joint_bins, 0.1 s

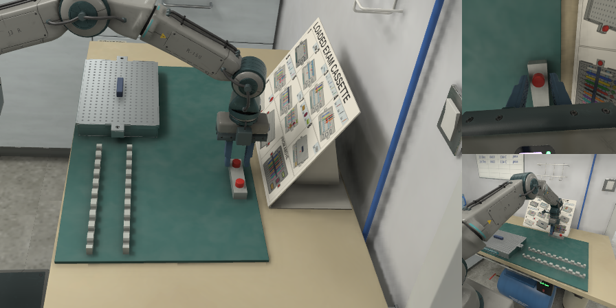R joints 5 61 -8 54 8 66 -101, 736 -96 43, -1 1 -100, 100 -2 -1, 34. Torso joints 579. Base. Camera 492 -1229 949, 16 78 -61, 99 -12 10

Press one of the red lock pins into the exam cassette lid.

128 128 128 128 128 128 128 78 128 128 128 128
